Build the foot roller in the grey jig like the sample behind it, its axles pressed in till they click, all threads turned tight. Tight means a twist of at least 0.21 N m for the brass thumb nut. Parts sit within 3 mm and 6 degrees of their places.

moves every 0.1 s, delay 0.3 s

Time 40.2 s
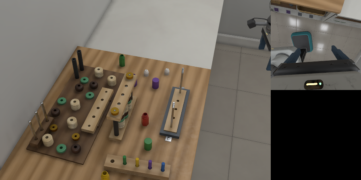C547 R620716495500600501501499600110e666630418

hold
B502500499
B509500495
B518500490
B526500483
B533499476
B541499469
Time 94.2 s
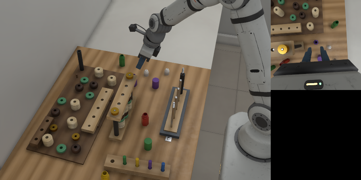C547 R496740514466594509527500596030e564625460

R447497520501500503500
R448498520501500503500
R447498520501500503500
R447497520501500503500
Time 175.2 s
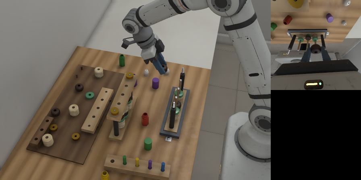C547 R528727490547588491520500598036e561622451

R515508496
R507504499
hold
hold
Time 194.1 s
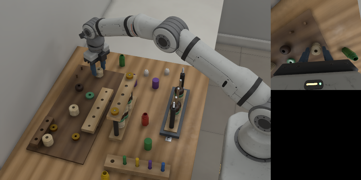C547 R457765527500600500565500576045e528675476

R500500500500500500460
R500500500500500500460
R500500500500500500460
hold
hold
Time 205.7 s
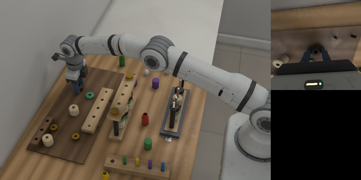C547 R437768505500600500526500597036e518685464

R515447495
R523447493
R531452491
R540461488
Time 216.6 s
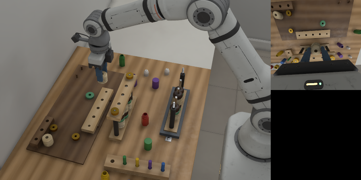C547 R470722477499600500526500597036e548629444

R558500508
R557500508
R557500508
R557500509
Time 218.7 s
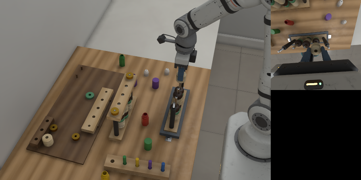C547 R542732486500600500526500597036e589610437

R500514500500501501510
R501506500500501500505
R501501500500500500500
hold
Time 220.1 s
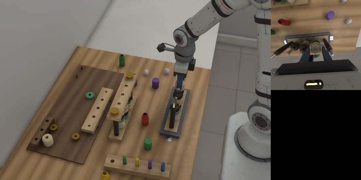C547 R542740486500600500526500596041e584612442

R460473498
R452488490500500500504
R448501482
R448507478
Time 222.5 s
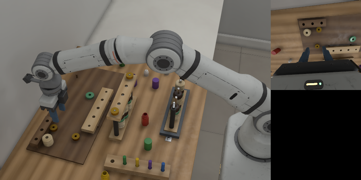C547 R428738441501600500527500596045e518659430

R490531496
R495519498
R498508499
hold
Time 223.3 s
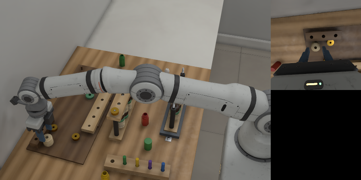C547 R416758435500600500527500596045e508684428

R501506499
R502512499
R501515499
R500514500
R500509500
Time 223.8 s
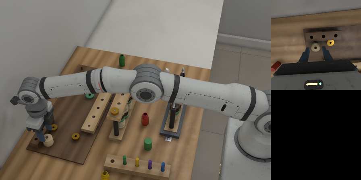C547 R416758435500600500527500596045e508684428

hold
hold
R500499500500500500460
R500499500500500500460
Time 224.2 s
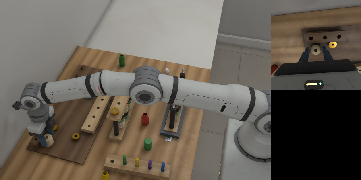C547 R416764435500600500527500596045e507686428

R500500500500500500460
R501500500500500500465
hold
hold
hold
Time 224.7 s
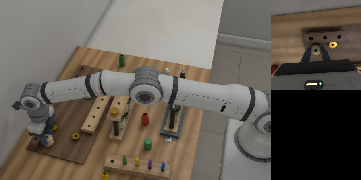C547 R416764435500600500527500596035e507686428

hold
R500494500
R500486500
R501473500
R503463500
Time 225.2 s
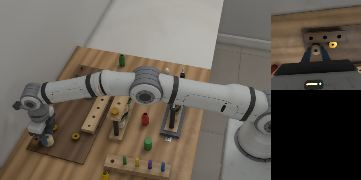C547 R417764435500600500527500596034e507686428

R508453502
R513449503
R521449505
R528453507
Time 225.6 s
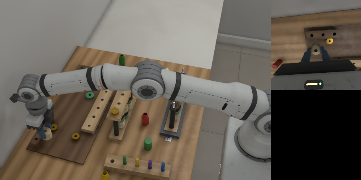C547 R417752435500600500527500596034e509680428

R537459509
R543467511
R548476512
R551483513
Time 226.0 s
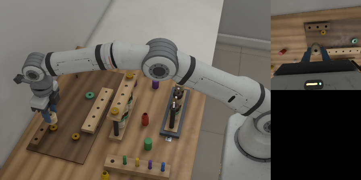C547 R427731438500600500527500596034e517661428

R554490513
R555495514
R554499514
R554500514
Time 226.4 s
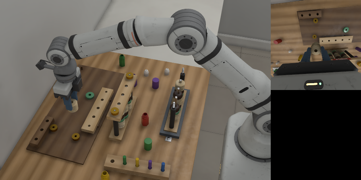C547 R447722443500600500527500596034e533638430

R554500514
R554499514
R554500513
R554500513
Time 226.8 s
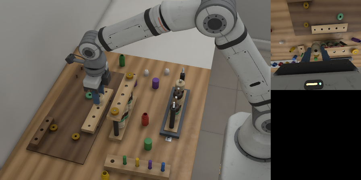C547 R469722449500600500526500596034e550624431

R554500514
R554500514
R554500514
R553500513
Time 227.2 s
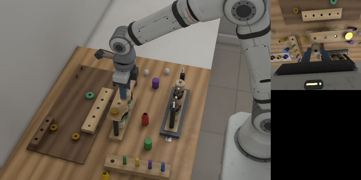C547 R492722455500600500526500596034e566615432

R553503512
R551507510
R546512507
R539514505
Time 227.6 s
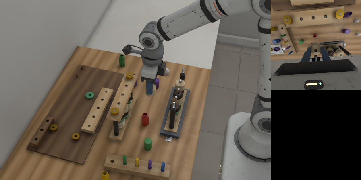C547 R514722460500600500526500596034e582610430

R527512503
R516508501500500500500
R507504500
hold
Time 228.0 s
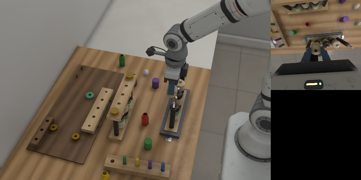C547 R533727463500600500526500596034e593608427

hold
hold
R499503500
R499507500
R499513501
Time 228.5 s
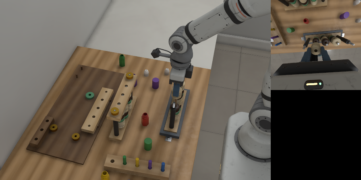C547 R535729464500600500526500596034e595608427

R500517500
R500523500
R500525500
R500521500
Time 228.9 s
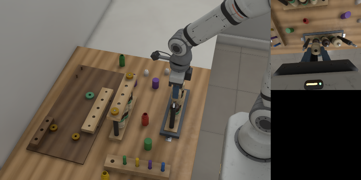C547 R535732464500600500526500596034e592608428

R500514500500500500510
R500507500500500500506
hold
hold
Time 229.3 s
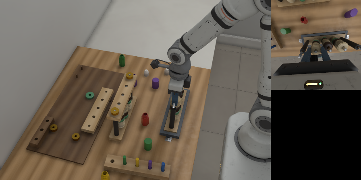C547 R535742464500600500526500597034e585610433

hold
hold
R500495500
R498488501
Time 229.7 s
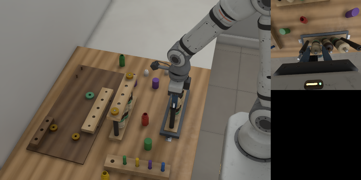C547 R535743464500600500526500597040e584610434

R493477502
R486470504
R473470508500501500500
R461476512500502500505
R452486516500505500500
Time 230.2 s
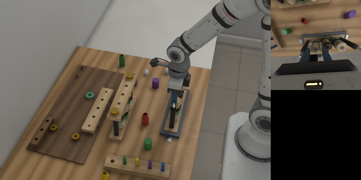C547 R534738464500600500526500596040e587609432

R450493518500508500500
R449497519500509500500
R449498520500509500500
R449499519500509501500
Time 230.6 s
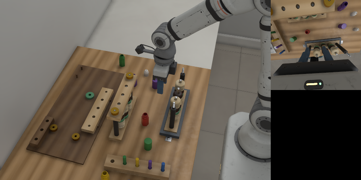C547 R519728468500600500530500595045e583610433

R449499519500509501500
R449499519500508501500
R449499519501508500500
R449499519501509500500
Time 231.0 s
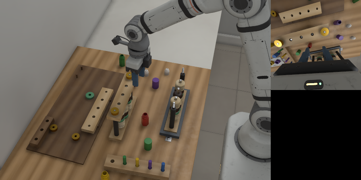C547 R498727476501600500542500591045e567617440

R449500519500509501500
R450503519500509501500
R452509518500509501500
R459520515500507500500
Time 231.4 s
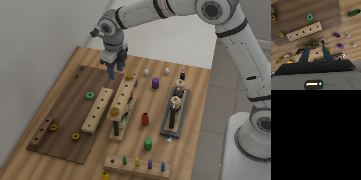C547 R477726484501600500553499585045e552627447

R468532512500504500500
R480543508501502501500
R489549505
R494547503
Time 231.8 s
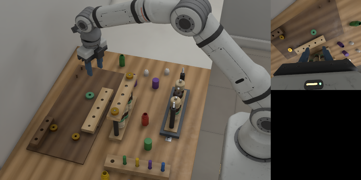C547 R457730491501600500563500577045e537642453

R496541502
R497529501
R499517500
R500507500
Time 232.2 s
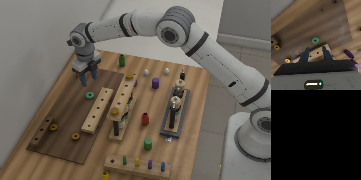C547 R451749494500600500565500576045e528654457

hold
hold
hold
hold
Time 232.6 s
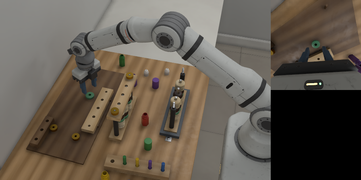C547 R450758494500600500565500576045e526659458

R500505500
R499510501
R499519501
R499524501
R499522500
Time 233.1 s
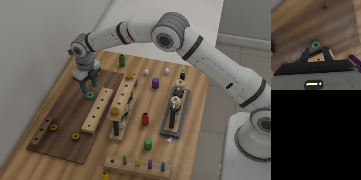C547 R450760494500600500565500576045e526659458

R499514500
R500506500
hold
hold
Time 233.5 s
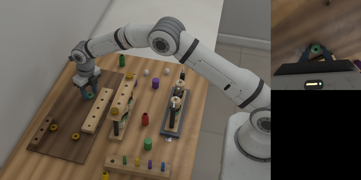C547 R449768494500600500565500576045e523664459

R500500500500500500460
R500500500500500500460
R500500500500500500460
R500499500500500500463
hold
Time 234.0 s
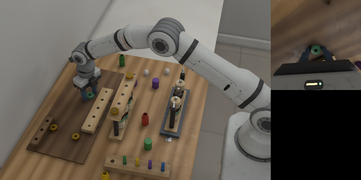C547 R449769495500600500565500576045e523665459

hold
R501500500
hold
hold
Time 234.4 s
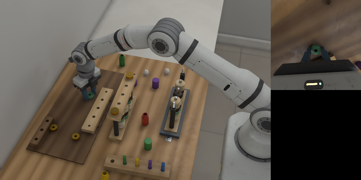C547 R449769495500600500565500576035e523665459

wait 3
R500493500
R500486500
R501472499500501500500
R504462499
R508452498500502500500
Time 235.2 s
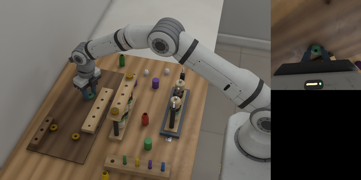C547 R449769495500600500565500576035e523664459

R515448497
R522448495499503500500
R530453493499504499500
R539461492500506499500
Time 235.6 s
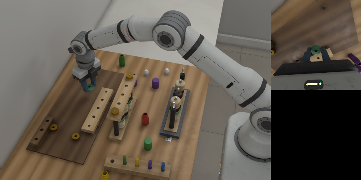C547 R451754494500600500566500575035e527656457

R545468490500509499500
R550476488500510500500
R553484488500510500500
R555492488500509499500
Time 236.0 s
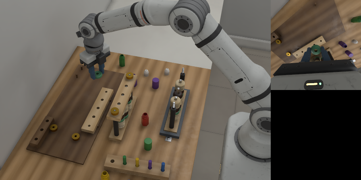C547 R463734492500600500570500571035e540639453

R556496488500508499500
R556499487500508499500
R556499487499508499500
R555500487499508499500
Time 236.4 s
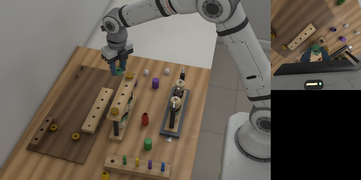C547 R484727487499600500579500561035e556624447

R555500488500508500500
R555503488500508500500
R555506488500508499500
R549511489500505499500
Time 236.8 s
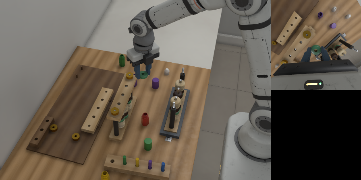C547 R508727482500600500586500551035e572615441

R541514490
R528512492
R517508496
R507505498
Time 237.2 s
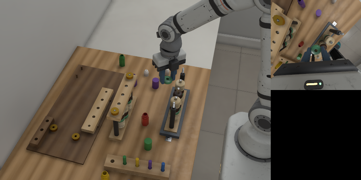C547 R530729477500600500591500542034e587610434

hold
R500500500
hold
R500500500
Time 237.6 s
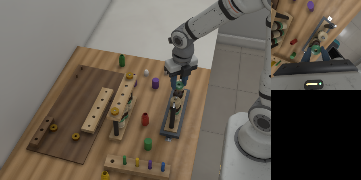C547 R538733475500600500591500542034e590609433

R500504500
R500508501
R500513501
R500516501
R500515500
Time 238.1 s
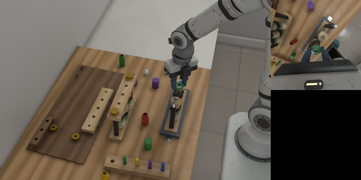C547 R538734475500600500591500542034e589609433

R500512500500500500510
R500507500500500500506
hold
hold
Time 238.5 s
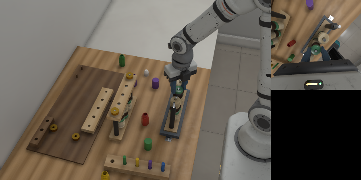C547 R538740475500600500591500542034e585610437

hold
hold
hold
hold
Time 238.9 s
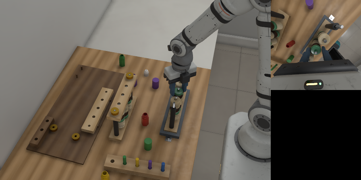C547 R538742475500600500591500542040e584611438

R500494500
R500487500
R498480500500499500500
R494477501500496500500
R489480503500490500500
R485487504500484500500
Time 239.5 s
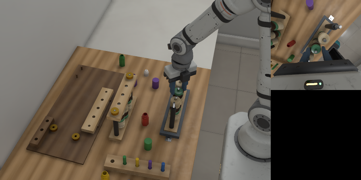C547 R538740475500600500591500542040e586610436

R482492505500481500500
R480494504500481500500
R480495503500481501500
R480496502500481500518
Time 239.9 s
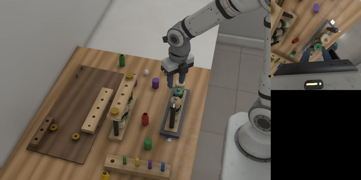C547 R534732476500600500584500554040e588609434

R481497501500481500500
R481498500500481500500
R481499499500481501500
R480499499500481501500
